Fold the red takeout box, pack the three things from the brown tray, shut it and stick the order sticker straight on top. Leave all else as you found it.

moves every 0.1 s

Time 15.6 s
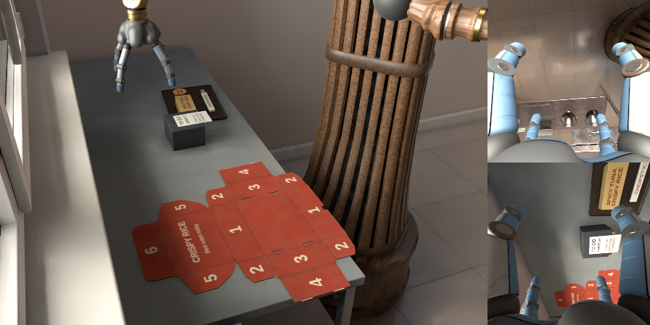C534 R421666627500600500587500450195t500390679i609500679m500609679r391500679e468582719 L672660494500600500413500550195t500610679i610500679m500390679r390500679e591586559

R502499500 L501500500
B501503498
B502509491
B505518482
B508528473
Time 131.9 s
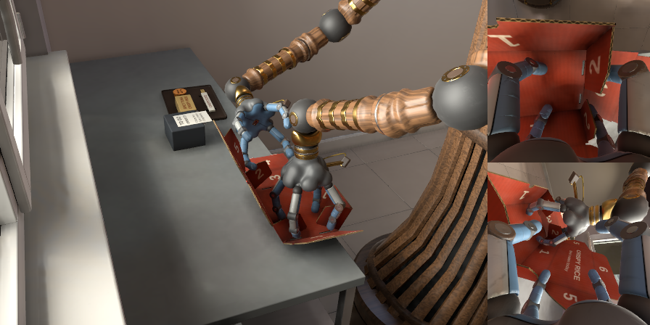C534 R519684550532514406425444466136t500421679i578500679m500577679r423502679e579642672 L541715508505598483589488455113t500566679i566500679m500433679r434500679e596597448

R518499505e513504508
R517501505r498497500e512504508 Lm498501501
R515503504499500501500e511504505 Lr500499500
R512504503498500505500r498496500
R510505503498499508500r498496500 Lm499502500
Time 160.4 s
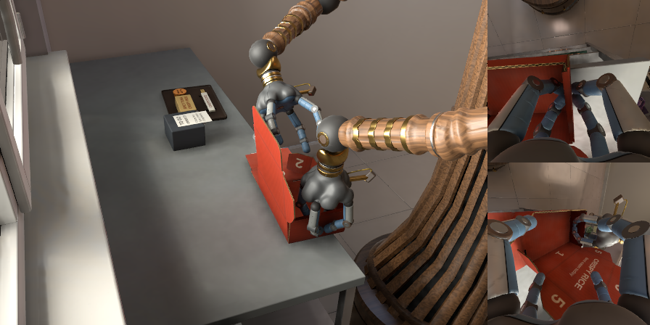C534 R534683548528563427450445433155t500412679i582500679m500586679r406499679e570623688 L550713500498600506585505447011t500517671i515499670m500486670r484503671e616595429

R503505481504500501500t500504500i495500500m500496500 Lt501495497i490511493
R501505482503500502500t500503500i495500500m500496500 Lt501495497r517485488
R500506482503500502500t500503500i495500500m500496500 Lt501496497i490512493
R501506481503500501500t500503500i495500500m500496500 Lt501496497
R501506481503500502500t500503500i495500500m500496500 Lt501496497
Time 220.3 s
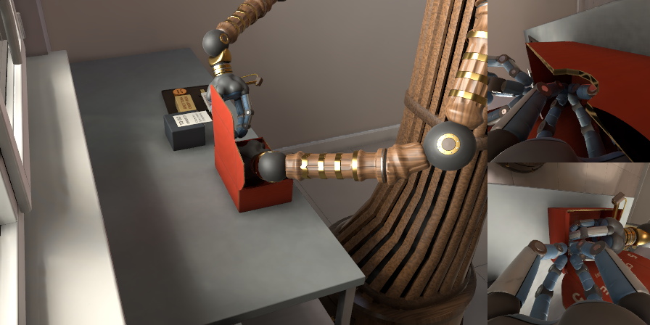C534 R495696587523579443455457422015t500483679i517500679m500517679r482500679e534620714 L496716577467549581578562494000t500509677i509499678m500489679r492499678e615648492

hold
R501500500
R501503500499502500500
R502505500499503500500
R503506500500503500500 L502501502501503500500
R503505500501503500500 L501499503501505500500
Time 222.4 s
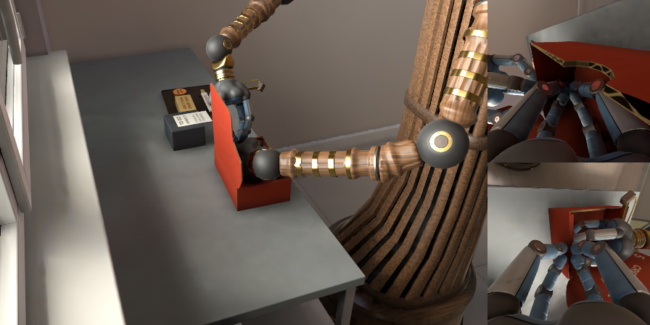C534 R495701588520579442451457424016t500483679i518502679m501518679r483499678e537623714 L496715580471548583578562491004t500514678i510502678m499490678r489502679e611648493

R502508500 L504499495t500498498
R501509500i500497500 L504500492m503502499
R501510501i499495499m497497499 L504500492t500498499
Ri497494499m495496499r499502500 L502500494
Ri496493499m494495499r499501500
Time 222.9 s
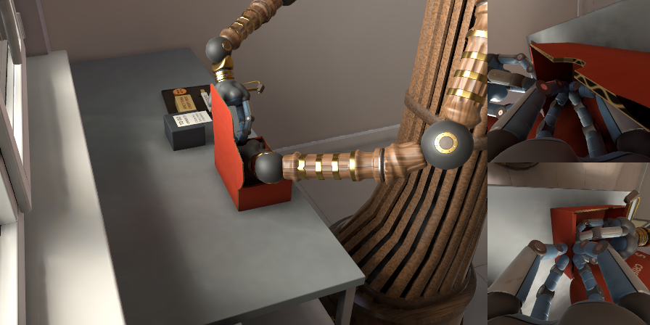C534 R495702589520578441451456425019t500483679i520504679m504521680r484503678e538624714 L497715576471548583578562491006t500514678i512501678m501489678r489502678e613648492

Ri495492499m493494498r499500500
Rm492494498r499500501
Ri495491499m491494498r499499501
Ri494491498m491494498 Lr503501498
Ri494490498m491493498r499499500
Rr499499500
Ri494490498m490493498
Ri494490498m490494497 L500499500
Rm490494497r500499500
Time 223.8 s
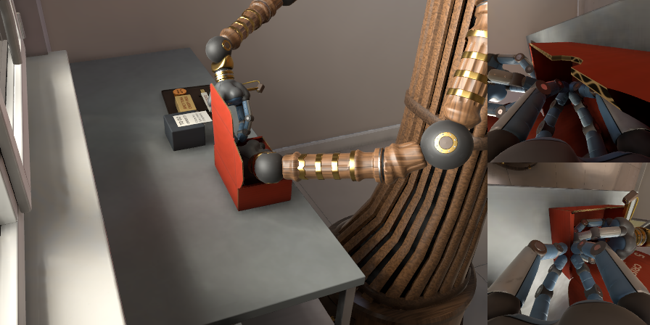C534 R495702588520578441451455425016t500483679i518501679m502518680r481500679e538624714 L497715576471548583578562491005t500514678i512501678m501489678r489502678e613648492

Ri495490497r501500499
Ri495490497m490494497r501500499
hold
Ri495490498r502500499
Rm490495497r502501499
Rm489495497r503501499
hold
Ri495490498
Rr504501499
Ri495489498
hold
Ri494489498m489495498
Rr504502498
Rm488495498
Rr505502498
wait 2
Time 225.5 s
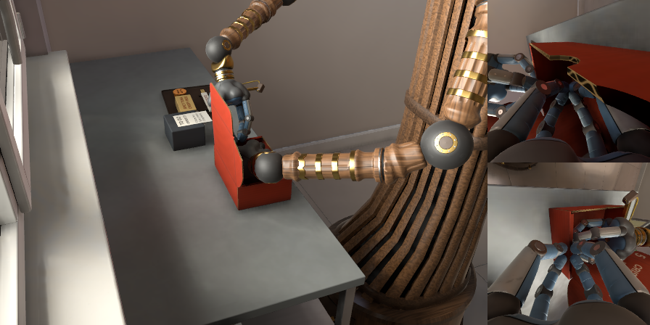C534 R495702588520578441451456425016t500483679i518500679m501518679r482499679e538624714 L497715576471548583578562491005t500514678i512501678m501489678r489502678e613648492

Rr506502497
Ri495488497
hold
Rr506503497
hold
Rr507503496
Ri494488497m487494497
hold
hold
hold
Rr507504496
Rr508504496
Ri494487497
hold
hold
hold
hold
Rm486495497
Rr509505497
Rr509505496
hold
hold
hold
hold
Ri494487497
hold
hold
Rr509506495
hold
hold
Ri494486497m485494497
hold
hold
hold
Rr509506494
hold
Ri493486497
hold
hold
Rr509507496
hold
hold
Rm485494496
Rr508507496
hold
hold
Ri494486496
Rm486494497r507507497
hold
Ri493486496
Rm487494497
hold
Rr506507497
hold
hold
hold
hold
Rr505507497
Ri493487496
hold
Rm488494497
hold
Rr505507498
hold
Rr504507498
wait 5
Rm489494498r503507498
hold
hold
Ri493488497
Rm489494497
Rr503507499
hold
hold
hold
R502509500i493489496m490494497 L501499499
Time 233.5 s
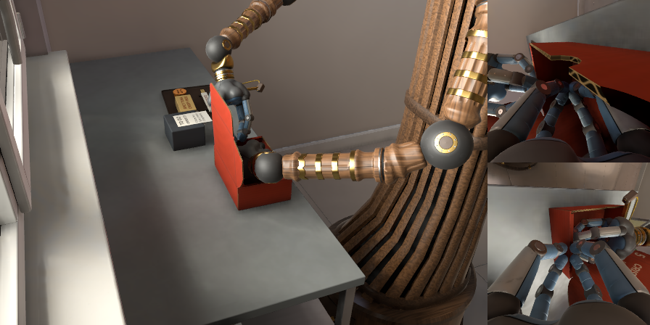C534 R495701588520578441451456425015t500483679i517499679m499517679r483500679e538624714 L497715576471548583578562491005t500514678i512501678m501489678r489502678e613648492

R502498501r502506499e495495500 L504494497499501500500e500496492
R501485504503499501500e492488505 L507488494498501499500e503493486
R501473510507500503500i495491497r504507498e485475509 L509482491e505492485
R502466518514500505500i495493497m494495497r506507497e477462510 L510477488498501500500
R504473525522499507500i495494497m495495497 L511469483497501499500
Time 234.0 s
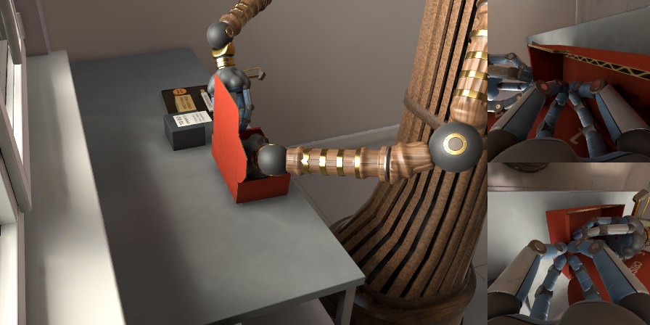C534 R495692593517585450452463420017t500482679i517495679m496518680r480502680e532613719 L500708573472551582578561488005t500514678i512501678m501489678r489502678e616645485

R503483531529499509500m496493496r506505497 L512462475496501498500
R496488539533501511500i490490494m492488493r500497500 L513462460496500499500
R489490546532501511500t500498500i483484491m487479489r496494501 L515465448496499499500e519477465
R480494557523501507500t500493500i475470488m475469486r490495502e484464500 L518470436496499498500
R501500500500500500500t500487500i467459486m461462484r485497501e500502499 L502499500500500500500
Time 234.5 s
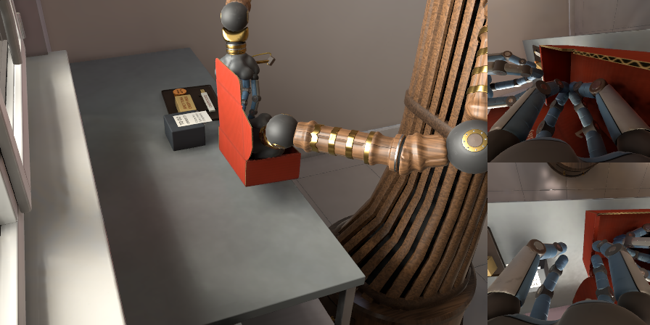C534 R497685602504599484456488411055t500480679i550530685m529554685r481501678e518596713 L506694569475558577580558482005t500514678i512501678m501489678r489502678e618637474

Rt500484500i474457486m460466482r482499500e498501496
R499501508t500483500i487466485m469481483r482499500
Rt500483500i500471488m474495488r481500500
Rt500488500i501472491m474495491
Ri498472493m475492492 Li497500498
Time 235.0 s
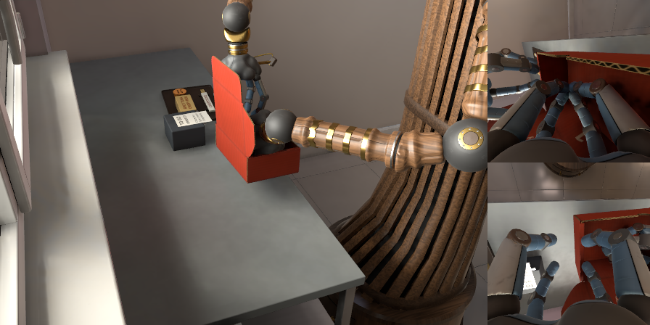C534 R498685600505598483457486411080t500454679i541491672m505554677r455500678e518597712 L506693572476559577580557481005t500514678i512501678m501489678r489502678e617636474

Ri504498503m474483491 L501499488
Ri507513509m473475491
Ri507516508m473471490
Ri503511504m474468490
Ri501506501m475464488
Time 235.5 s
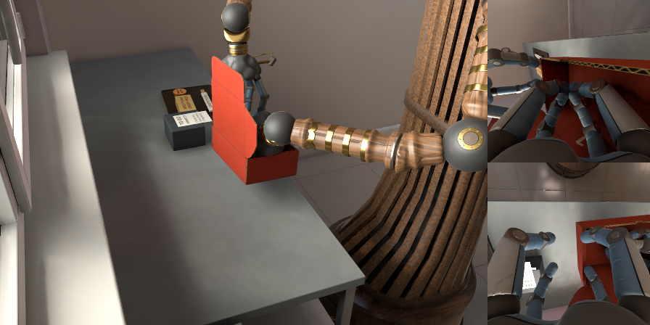C534 R498685600505598483459487410091t500452679i547496678m500562678r452500679e517596712 L506693571477559577580557480005t500514678i512501678m501489678r489502678e617636474

Rm476462488
Rm477460486
Rm477459485
Rm477459484
Rm477459483
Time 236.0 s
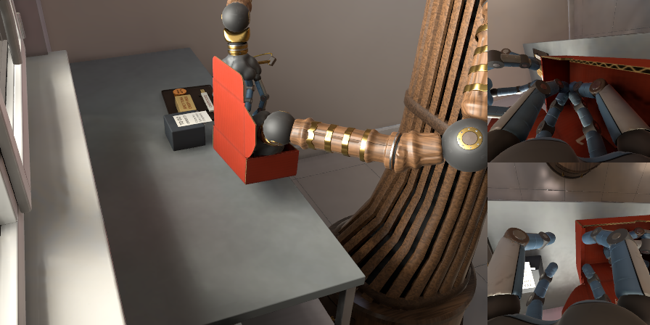C534 R498685600505598483460486409085t500452679i548500679m500556680r452500679e517596712 L506693571478559578580557480005t500514678i512501678m501489678r489502678e616636474

Rm477458482
Rm477458481
Rm477458480
Rm477458479
Rm477457478
hold
Rm478456477
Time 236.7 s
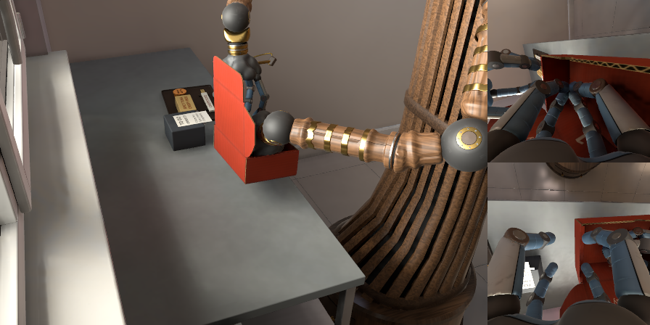C534 R499685599505598483460486409080t500452679i548500679m500552680r452500679e517596712 L506693572478559578580557480005t500514678i512501678m501489678r489502678e616636474

hold
hold
Rm477457477
hold
hold
Rm477457476
hold
Rm476457476
hold
hold
Li496500498
hold
hold
hold
hold
hold
Rm476457476
hold
hold
Rm475457476
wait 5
Lm502503498
hold
hold
hold
hold
Rm474457476
hold
hold
hold
Lm501503499
hold
Rt500503500i498500500m484474489r502500500
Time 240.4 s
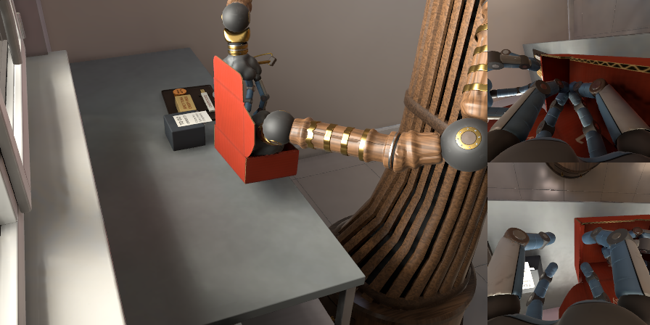C534 R499685599505598482460486409079t500452679i548500679m501550680r452500679e517596712 L506693572478559578580557479005t500514678i512501678m501489678r489502678e616636474

R495503510t500506500i495500500m495490497r504500500 L501500486502497501500
R495505509m498494498r504500500 L501503486503497501500
R496508507504505500500t500504500i495500500m495494498r504500500 L501507489
R498511504505505499500t500501500i499500500m491492497r501500500 L500511492504498500500
R498513502505505499500t500506498i493500498m490480495r507500498 L500514493504499500500
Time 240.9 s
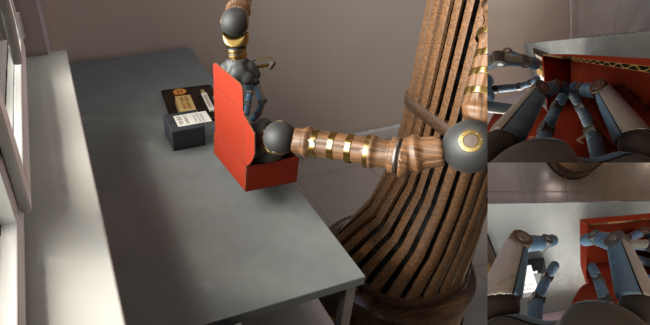C534 R498689601506599487457490410086t500459679i542500679m510564681r457500678e517597710 L506697569478556580580557482005t500514678i512501678m501489678r489502678e618638476

R498515501504504500500t500514494i481500492m490465490r519500492 L500517493504500500500
R498516501504504500500t500521490i471500486m489453484r529500486 L500519493504500499500e498507510
R498516503505504499500t500516492i476500488m487454483r524500488 L499518493504500499500e497507510
R498514504505504499500t500505498i492500497m485465488r508500497e495502487 L499516491503499500500e498507510
R498513505505503500500t500481509i524500512m485489500r477500512 L500514490503499500500e500505508
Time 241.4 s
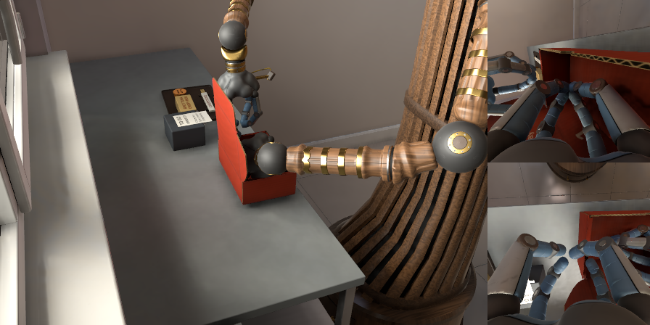C534 R498697599507599492454496411051t500478671i515500667m517549678r484500667e515600703 L505707570481551584580557483005t500514678i512501678m501489678r489502678e616642482

R498509506m483489500 L500509489503498500500
R498505505502503500500m481485499 L500506490502498500500
R499502505502503500500m479479496
Rm478476495r497500501
R498503505m477472493
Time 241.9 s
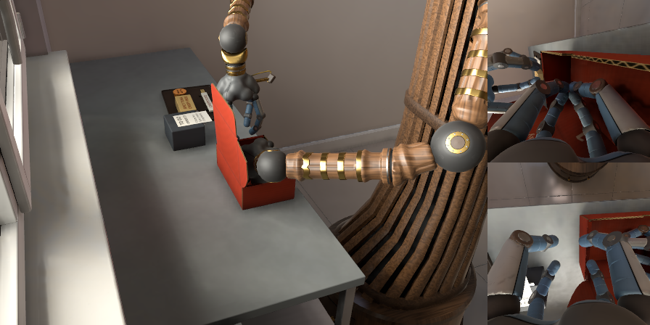C534 R498698599507600493453497412075t500460679i540500679m514555682r460500679e514601702 L505709569481550585581557484005t500514678i512501678m501489678r489502678e615643484

Rm476470492
Rm475468490
Rm474467489
Rm474466487
Rm473464486
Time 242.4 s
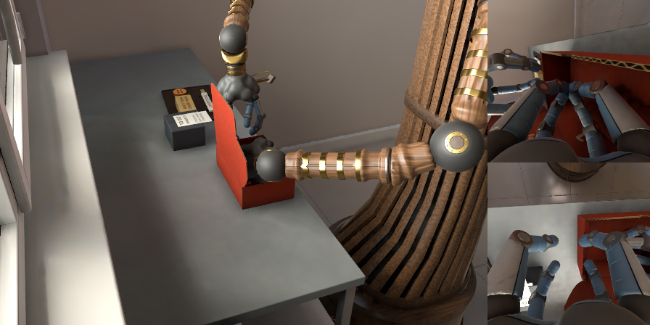C534 R498698598507599492454496411071t500460679i540500679m510551682r460500679e514601702 L505709570482550585581557484005t500514678i512501678m501489678r489502678e615643484

Rm473463484
Rm472462483
Rm471461481
Rm471460480
Rm470460479
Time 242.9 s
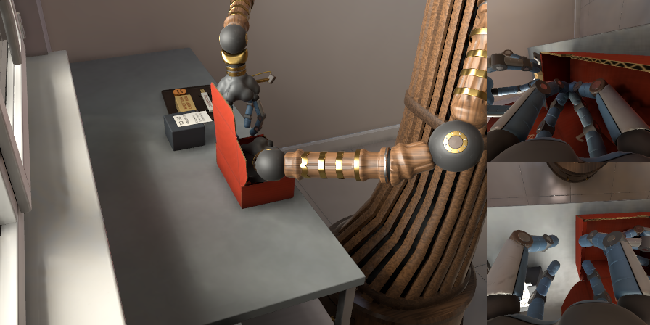C534 R498699597507599492454496411069t500460679i540500679m507548681r460500679e514601702 L505709570482550585581557483005t500514678i512501678m501489678r489502678e614643484

Rm472459478
Rm472458477
Rm471458476
Rm471457476
Rm470457475
Rm470457475
Rm469457474
Rm469457474
Rm469457474
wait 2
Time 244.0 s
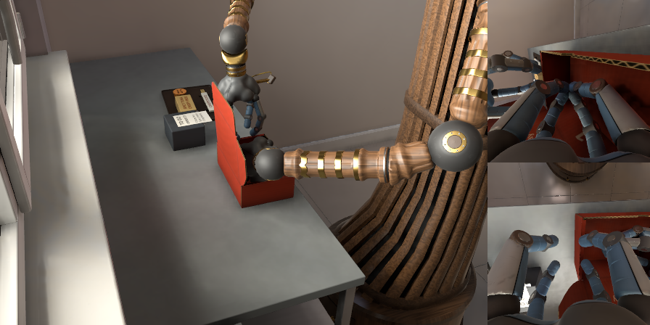C534 R498699597508599492455497411064t500460679i540500679m507543680r460500679e514601701 L505709571483551585580557482005t500514678i512501678m501489678r489502678e614643484

hold
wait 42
R498499505
R500495500
R499483504m470459474
R498472514t500497500i503500500m472464475r497500500
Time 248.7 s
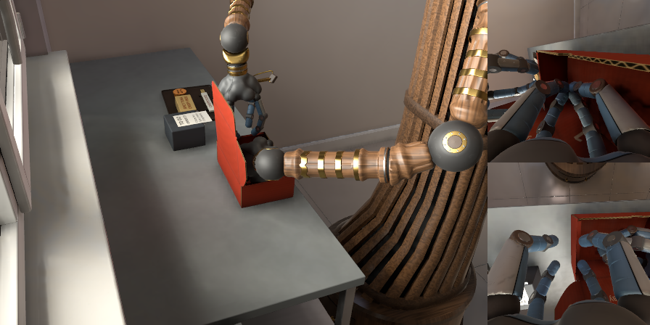C534 R499695595508599493454497411060t500460679i540500679m500540679r460500679e513601700 L505709571483551584581557483005t500514678i512501678m501489678r489502678e614643484

R494473532505502503500t500492500i508500500m473469477r493500500
R490480548508501506500t500493500m472469477r493500500e502476526 L501499486
R488487550508501506500m468462477e503476526 L500492486
R489491542507502505500e504482521 L500484485t500498499
R492494530m450443476e504490514 L503476479501493502500t500489495i484500491m501515491r515501491
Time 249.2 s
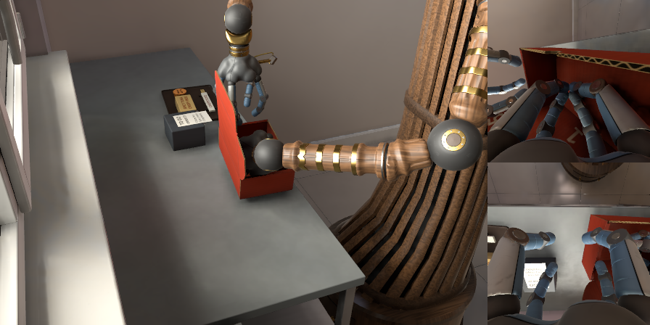C534 R498686609501600499460499409099t500452679i547500679m529571680r452500679e514591710 L505705573484553583580556480005t500514678i512501678m501489678r489501678e613641482

R493497520m445437476e502495508 L508470472500490503500t500481488i472500481m500527481r528500481
L510470468500490503500t500477485i467499476m500532476r533500476
L510474467500491503500
L507484470m500532477
Rm445426477 L503493473503494501500
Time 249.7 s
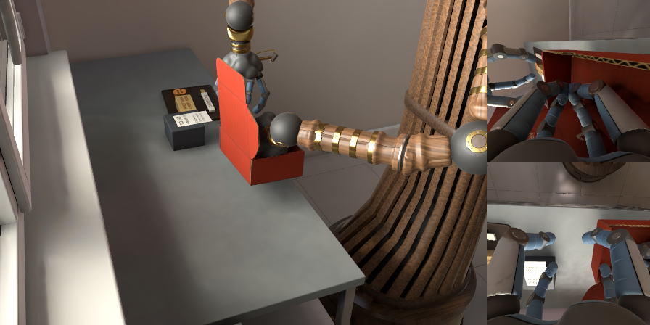C534 R499685609501600497462498407111t500452679i548500679m529582679r452500679e514590711 L508693570475558578580558482001t500511677i509501677m501491677r491501677e620637473

Lt500481488i472500480m499529480r528500480
Lt500487492i480500487m499520486r520499487
Lt500493496i488500493m499511493r512499493
L503497474t500499499i497500498m499502498r503499498
Lt500500499i498500499m499502499r502500499
